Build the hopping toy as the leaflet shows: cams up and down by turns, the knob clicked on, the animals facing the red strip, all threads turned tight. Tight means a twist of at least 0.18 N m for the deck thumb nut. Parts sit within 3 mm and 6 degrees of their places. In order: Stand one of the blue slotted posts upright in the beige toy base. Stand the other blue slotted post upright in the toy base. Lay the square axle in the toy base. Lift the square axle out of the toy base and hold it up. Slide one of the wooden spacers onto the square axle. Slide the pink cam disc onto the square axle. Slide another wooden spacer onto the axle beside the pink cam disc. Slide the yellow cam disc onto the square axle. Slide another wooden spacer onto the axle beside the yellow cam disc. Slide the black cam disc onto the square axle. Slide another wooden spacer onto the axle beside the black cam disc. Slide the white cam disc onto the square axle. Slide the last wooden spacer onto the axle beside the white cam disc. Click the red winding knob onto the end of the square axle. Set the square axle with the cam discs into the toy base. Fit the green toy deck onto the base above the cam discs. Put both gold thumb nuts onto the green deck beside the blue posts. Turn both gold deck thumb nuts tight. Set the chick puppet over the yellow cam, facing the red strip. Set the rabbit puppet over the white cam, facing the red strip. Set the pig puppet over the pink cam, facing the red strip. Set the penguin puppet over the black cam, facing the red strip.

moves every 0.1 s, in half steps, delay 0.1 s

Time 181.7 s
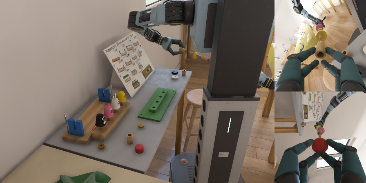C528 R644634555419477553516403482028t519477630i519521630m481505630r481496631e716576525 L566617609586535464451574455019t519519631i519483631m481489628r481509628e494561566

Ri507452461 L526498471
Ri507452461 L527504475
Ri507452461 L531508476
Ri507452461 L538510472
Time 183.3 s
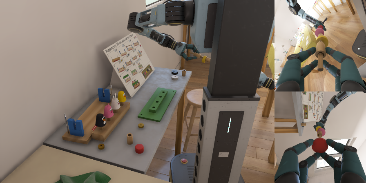C528 R644634555419477553517403482028t519477630i519521630m481505630r481496631e716576525 L586621594587535464451575455019t519519631i519483631m481489628r481509628e494563565

Ri507452461 Lt500499500i500501500
Ri507452461 Lt500502500i500498500m500498500r500502500
Ri507452461 Lt500504500i500496500m500496500r500504500
Ri507452461 Lt500508500i500492500m500490501r500512501
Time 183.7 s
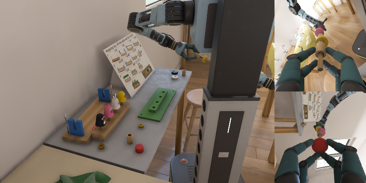C528 R644634555419477553517403482028t519477630i519521630m481505630r481496631e716576525 L586621595587535464451575455023t519520631i519481631m481488628r481510628e494563565

Ri507452461 Lt500506500m500489502r500513502
Ri507452461 Lt500503500m500490502r500511502
Ri507452461 Lr500507502
Ri507452461 L498498499t500506500i500492500m500489501r500511501
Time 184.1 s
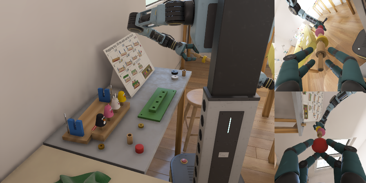C528 R644634555419477553516403482028t519477630i519521630m481505630r481496631e716576525 L586621595587535464451575455036t519527631i519474631m481477630r481522630e494563565

Ri507452461 L493496504
Ri507452461 L480494511r500507500
Ri507452461 L462490522m500496500
Ri507452461 L445486535504500499500r500502500
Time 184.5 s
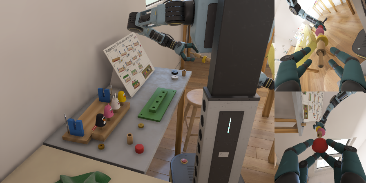C528 R644634555419477553516403482028t519477630i519521630m481505630r481496631e716576525 L584621596587535464451575455048t519532631i519468631m481469631r481531631e494562565

Ri507452461 L435482543513504501500
Ri507452461 L436482549531512507500
Ri507452461 L449486550559526512500
Ri507452461 L458492548581538519500
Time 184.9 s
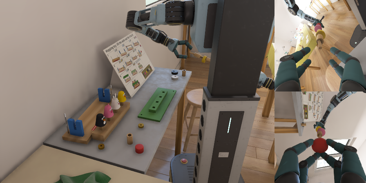C528 R644634555419477553516403482028t519477630i519521630m481505630r481496631e716576525 L573618604584541465448579466049t519532631i519467631m481467631r481533631e492560565

Ri507452461 L462504538592550522500
Ri507452461 L461516526593558526500
Ri507452461 L464530511589566527500
Ri507452461 L467540498584572530500
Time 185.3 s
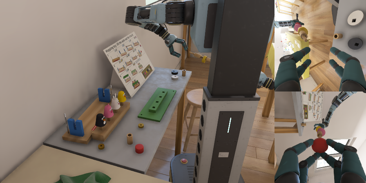C528 R644634555419477553517403482028t519477630i519521630m481505630r481496631e716576525 L566620610567569472437573527049t519533631i519467631m481467631r481533631e492554566

Ri508452461 L470546487576578532500
Ri508452461 L475550482569584536500e504472507
Ri508452461 L481552480562588540500
Ri508452461 L485554481556590542500
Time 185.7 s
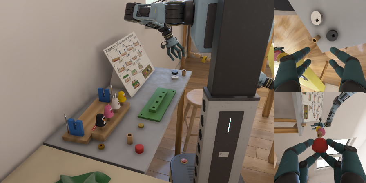C528 R644634555419477553516403482028t519477630i519521630m481505630r481496631e716576525 L560629609539590483453536581049t519533631i519467631m481467631r481533631e491550566

Ri508452461 L488554486546590544500
Ri508452461 L489550490537584542500
Ri508452461 L490540494525566535500
Ri508452461 L493526496515544525500
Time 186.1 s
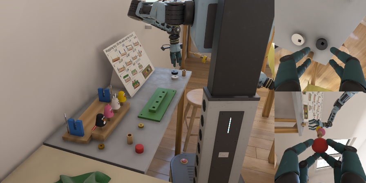C528 R644634555419477553516403482028t519477630i519521630m481505630r481496631e716576525 L557639607509600496499504600049t519533631i519467631m481467631r481533631e496547570

Ri508452461 L495512497508524515500
Ri508452461
Ri508452461 L500500498
Ri508452461
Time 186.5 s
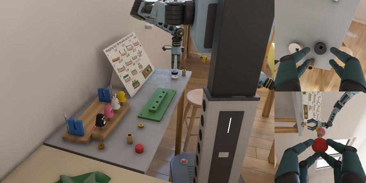C528 R644634555419477553516403482028t519477630i519521630m481505630r481496631e716576525 L557641607500600500514500599049t519533631i519467631m481467631r481533631e500547573

Ri508452461
Ri508452461
Ri508452461
Ri508452461
Ri508452461
Ri508452461
Ri508452461
Ri508452461 L500504498
Ri508452461 L498516499
